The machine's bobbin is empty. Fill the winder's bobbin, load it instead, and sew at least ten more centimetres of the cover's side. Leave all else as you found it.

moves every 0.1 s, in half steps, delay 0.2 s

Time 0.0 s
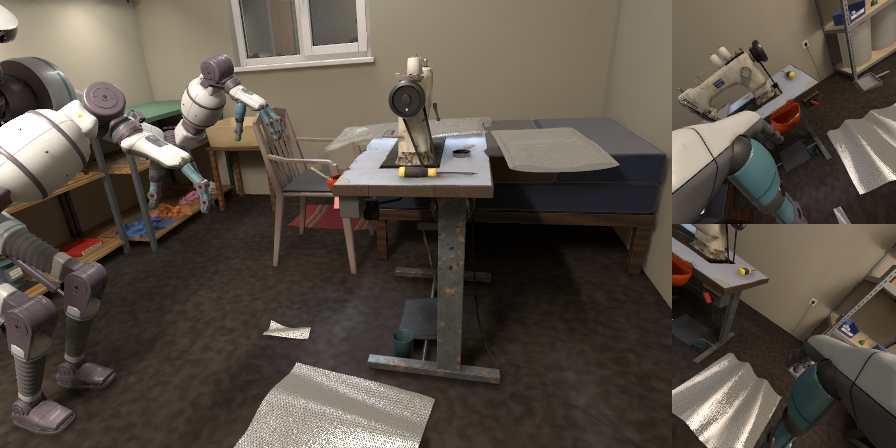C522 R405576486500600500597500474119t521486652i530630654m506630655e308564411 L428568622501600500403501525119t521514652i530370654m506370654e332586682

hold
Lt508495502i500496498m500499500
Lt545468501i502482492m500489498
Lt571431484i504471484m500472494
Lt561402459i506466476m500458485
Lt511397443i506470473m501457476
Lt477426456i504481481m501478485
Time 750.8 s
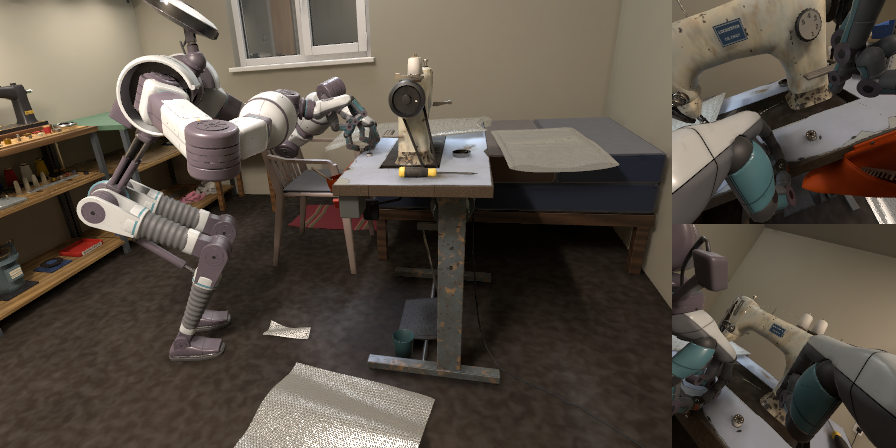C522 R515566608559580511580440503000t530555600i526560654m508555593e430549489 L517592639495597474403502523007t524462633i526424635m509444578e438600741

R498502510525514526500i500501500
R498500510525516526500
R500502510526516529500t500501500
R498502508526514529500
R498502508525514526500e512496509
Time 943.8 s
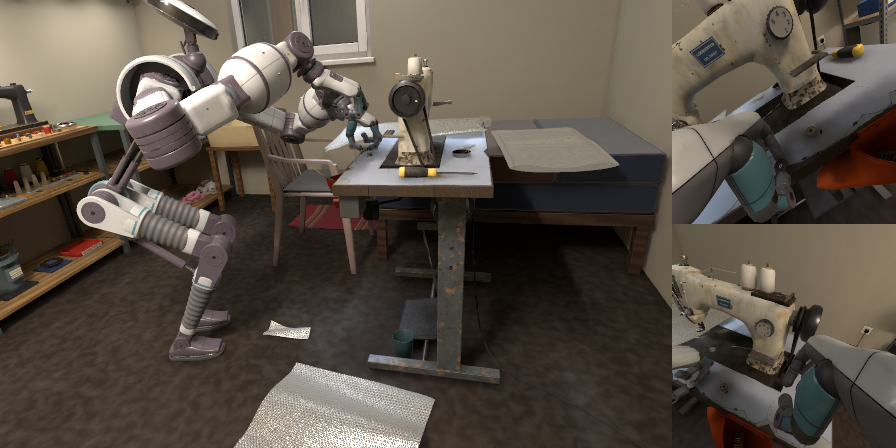C522 R505554579507594534598500480004t524541633i527576635m509554593e409537476 L520592639505600495406506532009t524463633i526421635m509446593e446586746

Lt500497499m500500496
Li500503499m500500496
Lm500500496
Lm500500496
Lm500500496
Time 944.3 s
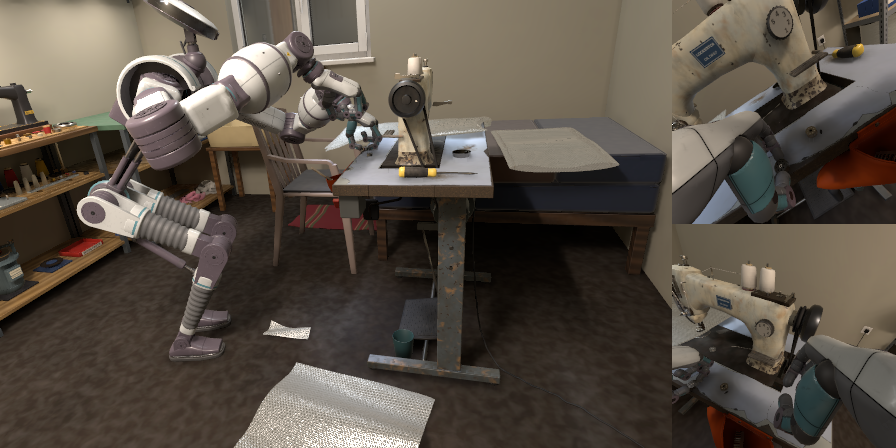C522 R505554579507594534598500480004t524541633i527576635m509554593e409537476 L520592639505600495406506532008t524462633i526422635m509446586e446586746

Lm500499497
Lm500499499
Lt500498500
Lt500499500i500502500m500500501
Lm500500502
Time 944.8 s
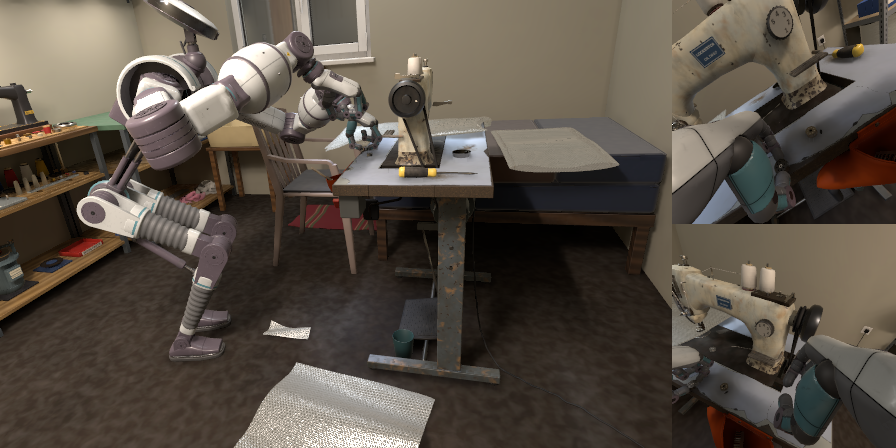C522 R505554579507594534598500480004t524541633i527576635m509554593e409537476 L520592639505600495406506532008t524462633i526422635m509445582e446586746

hold
Lt501497499i501503499m500501502
Lt501493498i501506497m500501500
Lt501491497i501508496m500500498
Lm500500497
Li502509497m500500497
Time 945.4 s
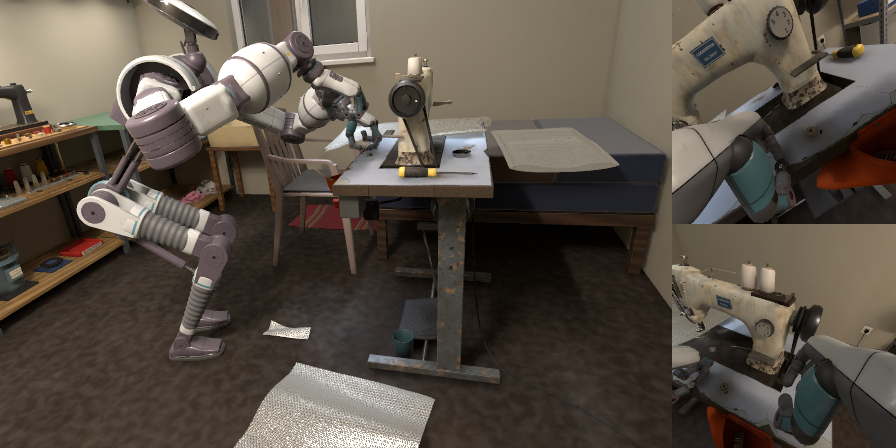C522 R505554579507594534598500480004t524541633i527576635m509554593e409537476 L520592639505600495406506532006t524461633i526423635m509446584e446586746

Lt501492497m500499497
hold
Li501508496m500499498
hold
hold
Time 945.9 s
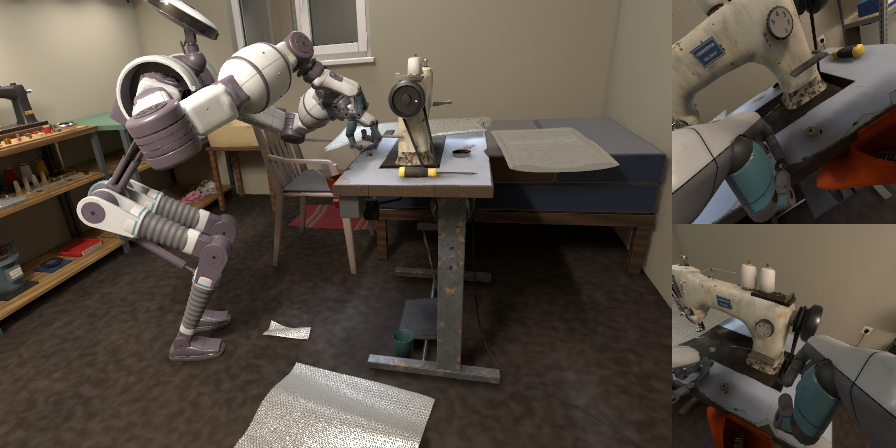C522 R505554579507594534598500480004t524541633i527576635m509554593e409537476 L520592639505600495406506532007t524461633i527423635m509444579e446586746

hold
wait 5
Lt501496498i501504498
Lt500501500i500501500
Li500499500
hold
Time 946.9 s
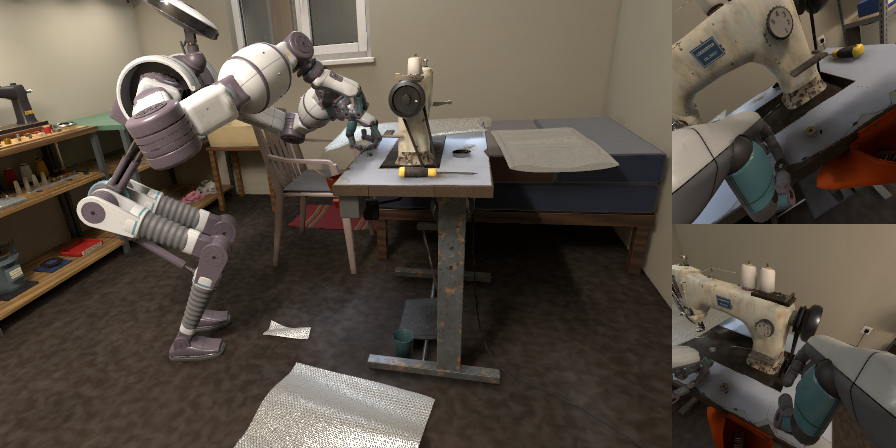C522 R505554579507594534598500480004t524541633i527576635m509554593e409537476 L520592639505600495406506532008t524462633i527423635m509444579e446586746

hold
hold
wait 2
Lt500501500i499499500
Lt500502500
Li500499500
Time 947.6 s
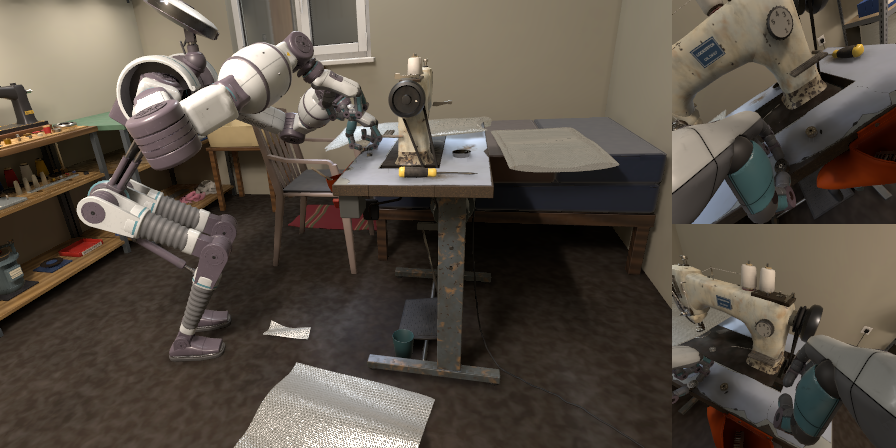C522 R505554579507594534598500480004t524541633i527576635m509554593e409537476 L520592639505600495406506532010t524463633i526421635m509444579e446586746

hold
Lt500499500i500499500m500501503
Lt500499500m500502508
Lm500502509
Lm500500508
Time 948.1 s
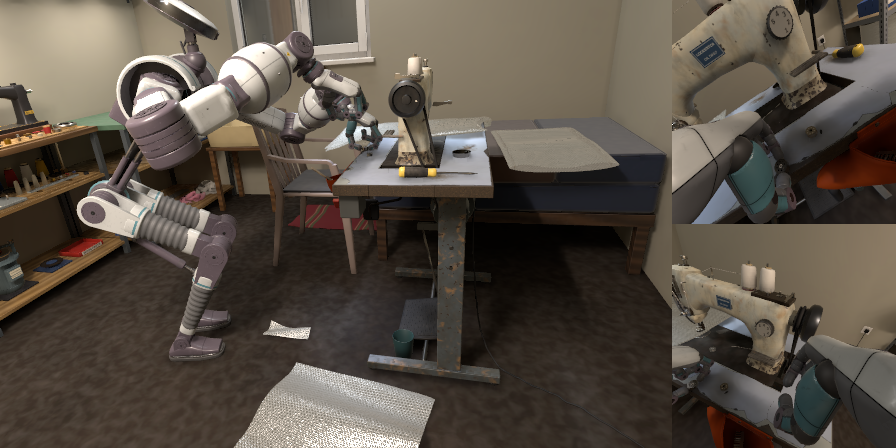C522 R505554579507594534598500480004t524541633i527576635m509554593e409537476 L520592639505600495406506532011t524464633i526420635m509446582e446586746

Lm500499505
hold
hold
L500502500
hold
hold
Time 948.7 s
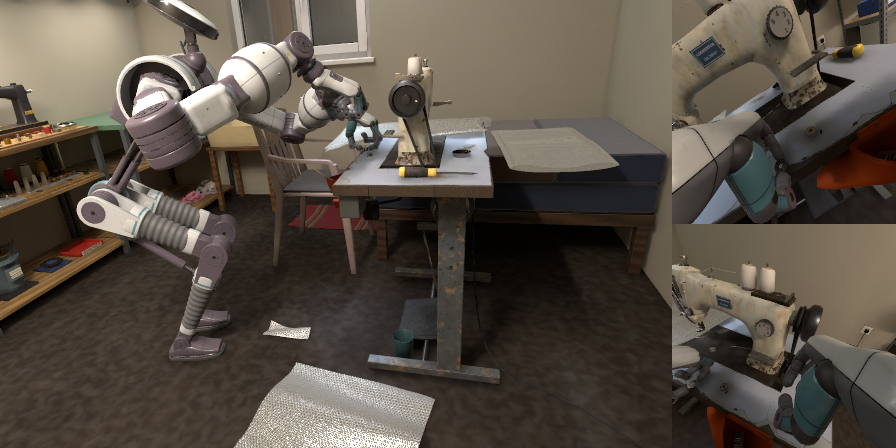C522 R505554579507594534598500480004t524541633i527576635m509554593e409537476 L520592639505600495406506532011t524464633i526420635m509445591e446587746

L500502500m500500501
hold
Lm500500502
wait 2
Lt500501500
Lt500498499i500502499m500500499
Lt500497499i500503499m500501496
hold
Lm500500496
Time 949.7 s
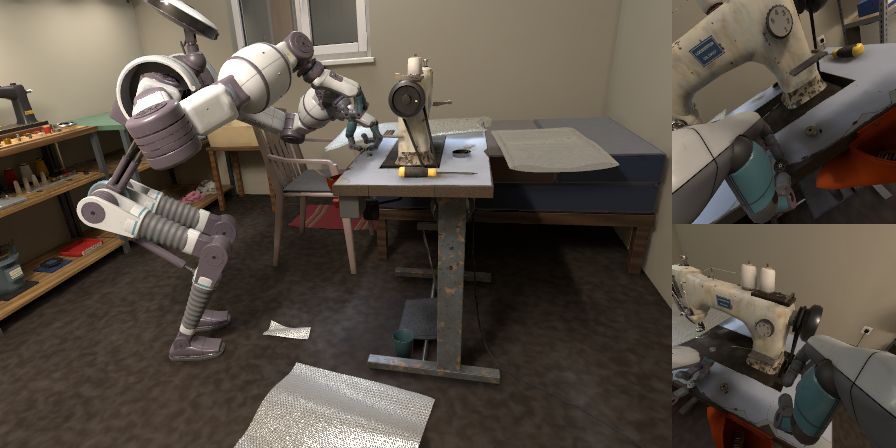C522 R505554579507594534598500480004t524541633i527576635m509554593e409537476 L520592639505600495406506532009t524463633i526421635m509446591e446587746

Li500502500m500500496
L500500500t500497499m500500496
Lm500500496
Lt500496499i500502499m500500496
hold
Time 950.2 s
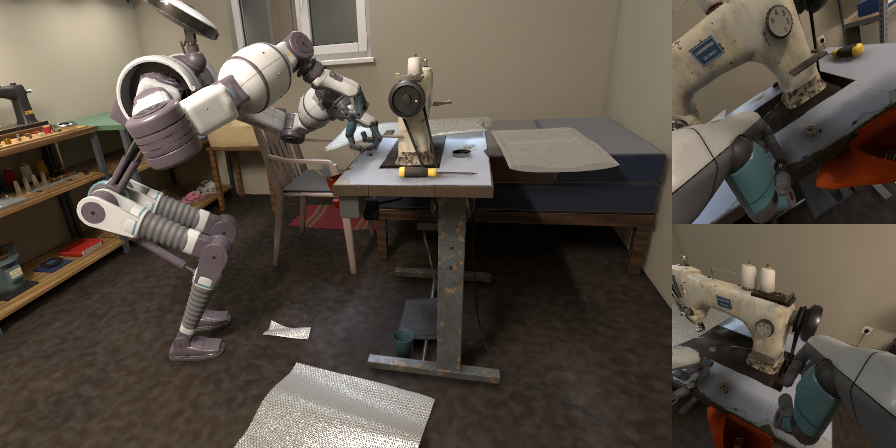C522 R505554579507594534598500480004t524541633i527576635m509554593e409537476 L520592639505600495406506532008t524463633i526422635m509446585e446587746

Lm500499498
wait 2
Lt501495499i501504499
Lt501492497i501507497
Lt501491497i501507497m500499499
Lt501490496i501507497m500499498
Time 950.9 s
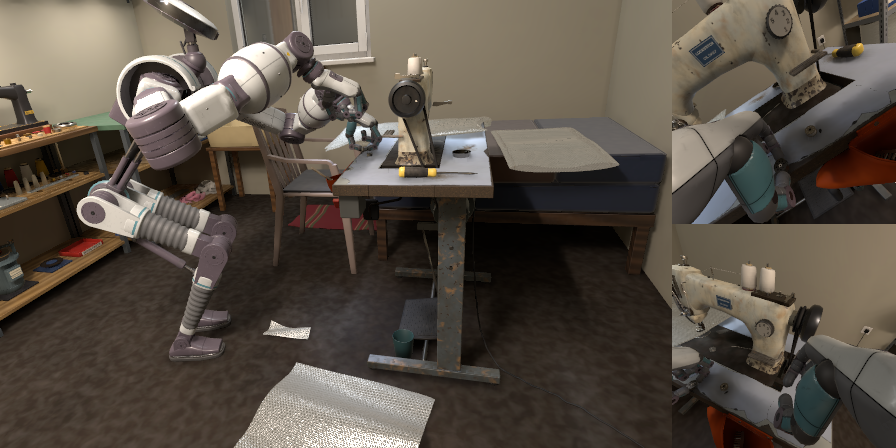C522 R505554579507594534598500480004t524541633i527576635m509554593e409537476 L520592639505600495406506532008t524462633i526423635m509445581e446587746

hold
hold
Lm500500499
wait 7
Lt501495498i501504499
Lt500499500i500501500
Lt500501500i500499500
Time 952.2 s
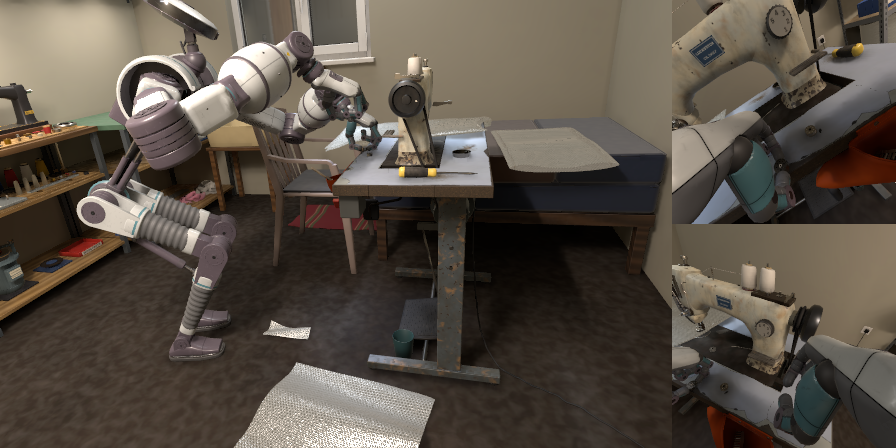C522 R505554579507594534598500480004t524541633i527576635m509554593e409537476 L519592639505600495406506532008t524462633i527423635m509444579e446587746

hold
hold
hold
hold
hold
Lt500501500i500499500
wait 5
L500500500500500498500
L500498500499500496500
L500498500499500496500
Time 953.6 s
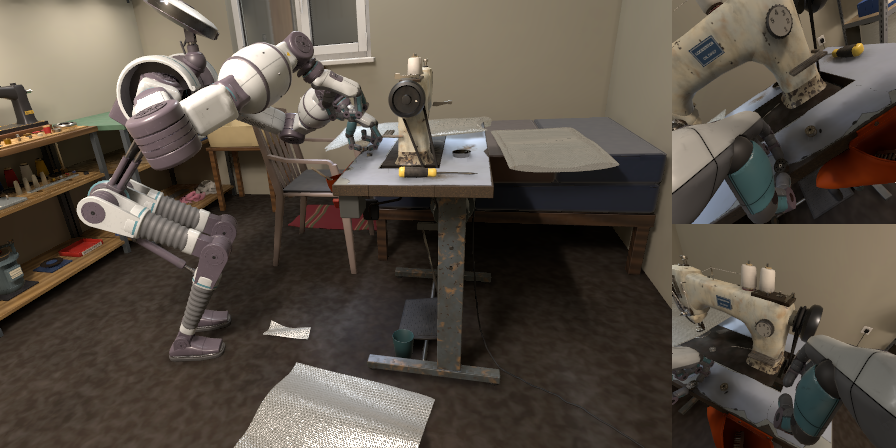C522 R505554579507594534598500480004t524541633i527576635m509554593e409537476 L520592639505600495406506532011t524464633i526421635m509444579e446587746

L500498502499500496500m500500501
Lm500501505
Li499499500m500501506
Lm500501506
Lm500501507
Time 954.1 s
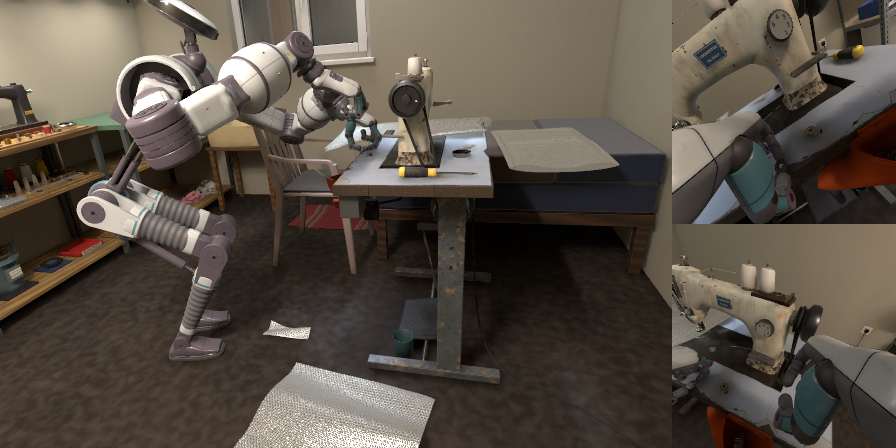C522 R505554579507594534598500480004t524541633i527576635m509554593e409537476 L520592640508600494406510532011t524464633i526421635m509445582e445587747

Lm500500506
Lm500500506
Lt500497499i500502499m500500502
Lt500499500i500501500m500500502
hold
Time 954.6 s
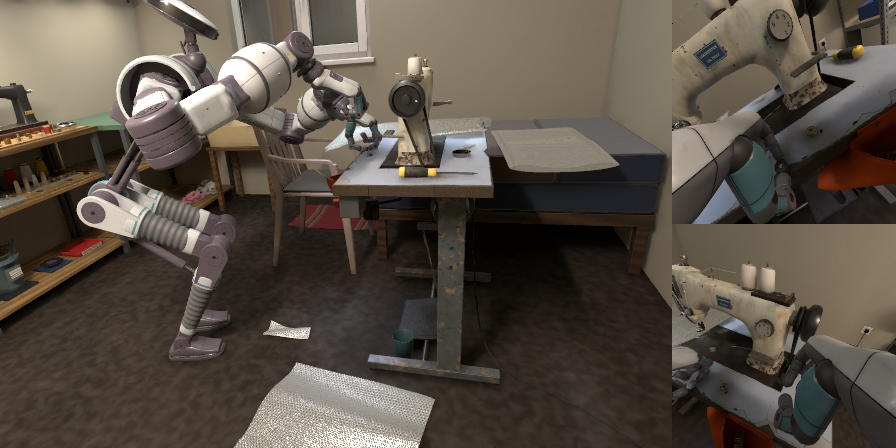C522 R505554579507594534598500480004t524541633i527576635m509554593e409537476 L520592640508600494406510532010t524464633i526420635m509446592e445587747

Lt500498500i500502500m500500498
Lt501497499m500501496
hold
Lt500497499i500502499m500500496
Lm500500496
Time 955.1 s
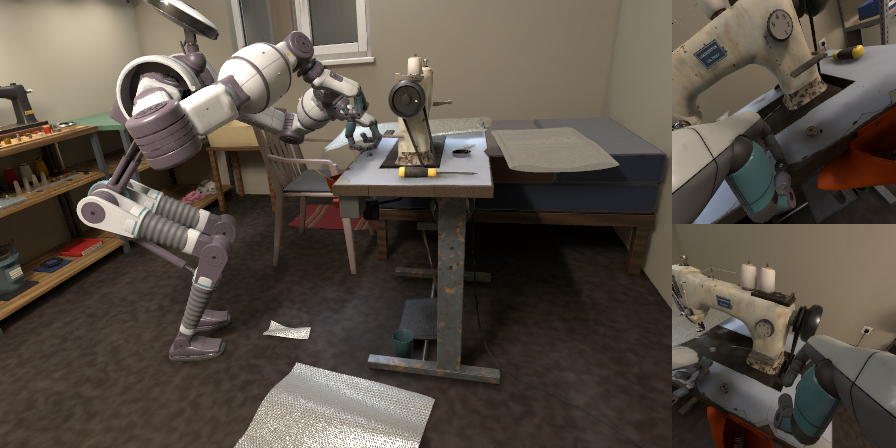C522 R505554579507594534598500480004t524541633i527576635m509554593e409537476 L520592640508600494406510532008t524462633i526422635m509446590e445587747

Lm500500496
Li500503499m500500496
Lm500500497
Lm500499497
Lt501497499
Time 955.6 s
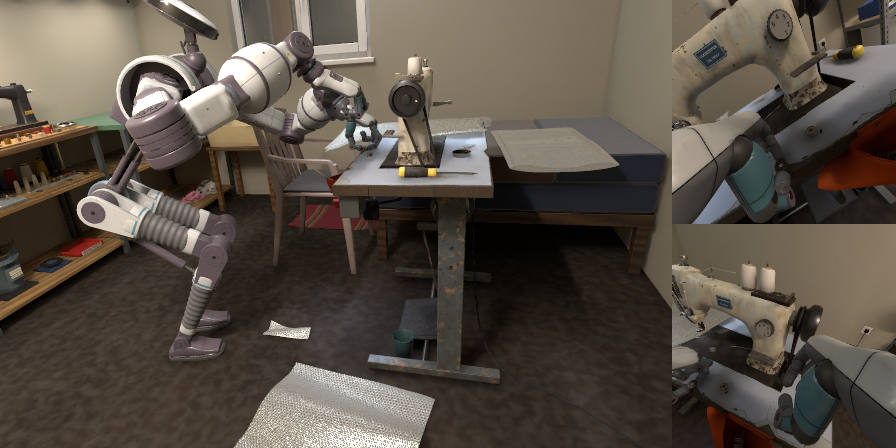C522 R505554579507594534598500480004t524541633i527576635m509554593e409537476 L520592640508600494406510532007t524462633i526422635m509446583e445587747

Lm500499499
Lm500499501
Lt501494498i501506498
Lt501492497i502508497m500500499
Li501508497m500500498
